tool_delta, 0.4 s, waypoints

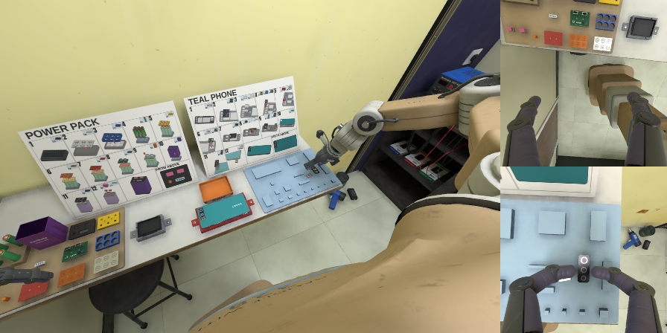R 255 588 498, -13 94 32, 93 0 38, 20, tips 0 -19 130, 0 18 131. L -423 383 35, 0 100 0, 86 0 51, 126, tips 0 75 146, 0 -74 147. Base. Head -30 50. Camera 618, 0 77 64, 100 0 0

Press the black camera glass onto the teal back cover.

R493501516500500499501t500500500i500500500 L500500500500500500500 B500500500
